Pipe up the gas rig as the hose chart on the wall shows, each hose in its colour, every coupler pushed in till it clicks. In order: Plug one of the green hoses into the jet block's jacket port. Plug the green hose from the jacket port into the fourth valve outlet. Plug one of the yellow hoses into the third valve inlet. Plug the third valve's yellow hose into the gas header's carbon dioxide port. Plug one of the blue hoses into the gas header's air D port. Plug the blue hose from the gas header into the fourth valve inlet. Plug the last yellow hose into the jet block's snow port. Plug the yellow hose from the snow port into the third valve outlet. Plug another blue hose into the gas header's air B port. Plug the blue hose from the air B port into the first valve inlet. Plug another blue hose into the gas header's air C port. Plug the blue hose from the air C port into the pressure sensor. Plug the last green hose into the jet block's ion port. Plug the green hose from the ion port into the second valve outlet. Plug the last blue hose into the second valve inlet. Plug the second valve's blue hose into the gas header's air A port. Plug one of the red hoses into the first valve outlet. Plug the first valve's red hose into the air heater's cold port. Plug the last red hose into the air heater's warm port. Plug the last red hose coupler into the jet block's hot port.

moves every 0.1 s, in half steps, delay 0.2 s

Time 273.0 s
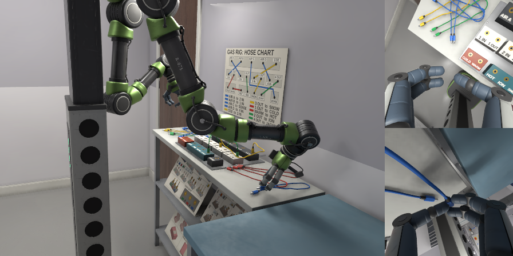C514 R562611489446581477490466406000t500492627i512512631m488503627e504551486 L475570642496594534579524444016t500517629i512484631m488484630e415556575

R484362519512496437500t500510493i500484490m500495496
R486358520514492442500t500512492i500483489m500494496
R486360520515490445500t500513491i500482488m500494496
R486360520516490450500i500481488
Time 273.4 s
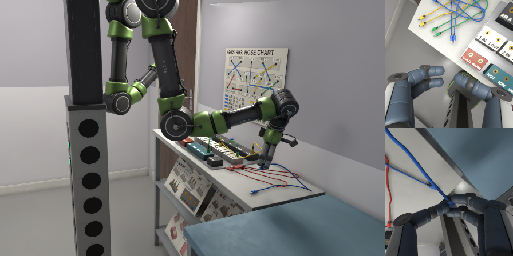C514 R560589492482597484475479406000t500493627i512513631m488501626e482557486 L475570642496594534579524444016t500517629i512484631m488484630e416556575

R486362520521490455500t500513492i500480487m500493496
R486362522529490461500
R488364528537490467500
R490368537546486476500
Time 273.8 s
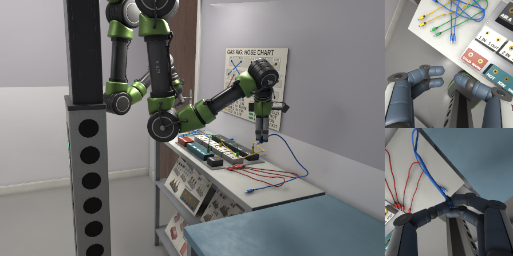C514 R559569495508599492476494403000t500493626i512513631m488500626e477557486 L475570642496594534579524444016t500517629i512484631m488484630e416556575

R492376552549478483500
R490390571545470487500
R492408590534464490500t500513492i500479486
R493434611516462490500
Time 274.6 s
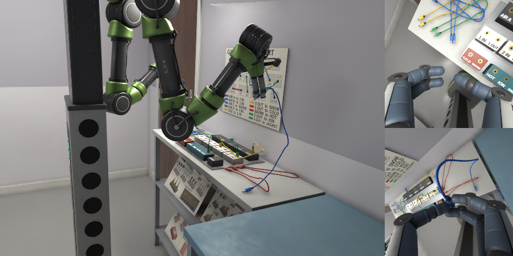C514 R557535518524592532505532405000t500493627i512513631m488499626e489555485 L475570642496594534579524444016t500517629i512484631m488484630e416556575

R497498501501498498500t500510495i500481486m500496497
Rt500506499i500483489m500498499
Rt500502501i500485491m500501501
Ri500485490
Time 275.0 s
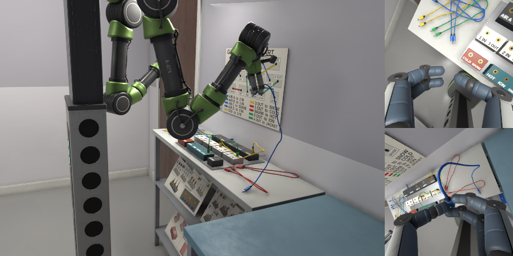C514 R557534525524592532511530405000t500493627i512513631m488499627e491555487 L475570642496594534579524444016t500517629i512484631m488484630e415556575

Rt500504499i500486490m500500499
hold
hold
R498474499510498503500
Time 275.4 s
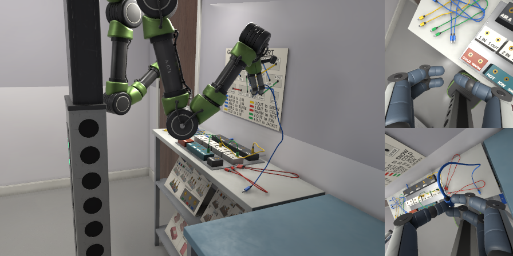C514 R557534525524591532512530405000t500492629i512512632m488501628e491555487 L475570642496594534579524444016t500517629i512484631m488484630e416556575

R499446497520496506500
R503410499525492504500
R504388502524488501500
R506374510518486496500
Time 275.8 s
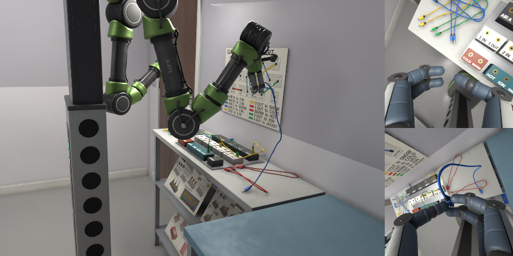C514 R557531525523590536512534407000t500492629i512512632m488501628e493555487 L475570642496594534579524444016t500517629i512484631m488484630e416556575

R506378514512486490500t500506497i500486489m500498499
R504412513t500508496i500484489m500497498
R500450509t500505498i500486490m500499499
hold
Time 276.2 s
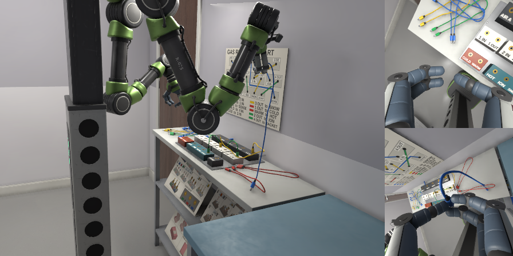C514 R558510527522585548520545413000t500492629i512512631m488501628e514547485 L475570642496594534579524444016t500517629i512484631m488484630e416556575

hold
hold
R498500499501500498500
hold
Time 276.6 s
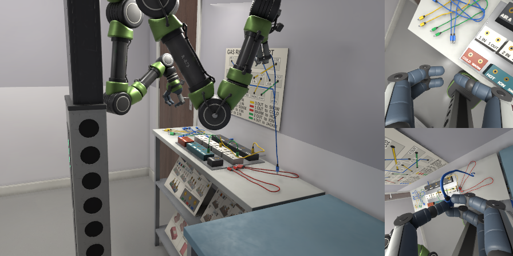C514 R558506528522584549521545413000t500492630i512512631m488501628e516546485 L475570642496594534579524444016t500517629i512484631m488484630e415556575

hold
hold
hold
hold
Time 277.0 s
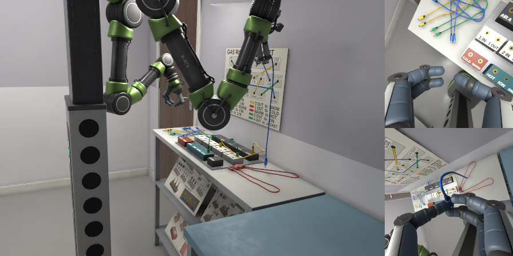C514 R559506528522584549522545413000t500492630i512512631m488501628e516546485 L475570642496594534579524444016t500517629i512484631m488484630e416556575

hold
hold
hold
hold
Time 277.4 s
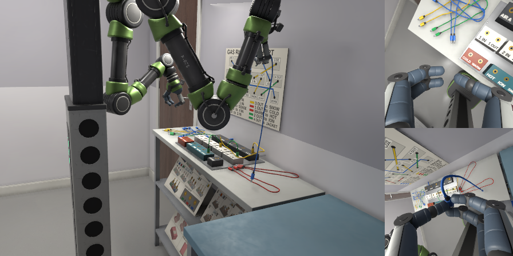C514 R558506528522584549522545413000t500492630i512512631m488501628e516546485 L475570642496594534579524444016t500517629i512484631m488484630e416556575

hold
hold
hold
hold
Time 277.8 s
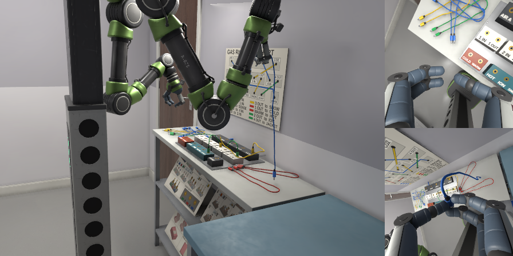C514 R559506528522584549522545413000t500492630i512512631m488501628e516546485 L475570642496594534579524444016t500517629i512484631m488484630e416556575

hold
hold
hold
hold
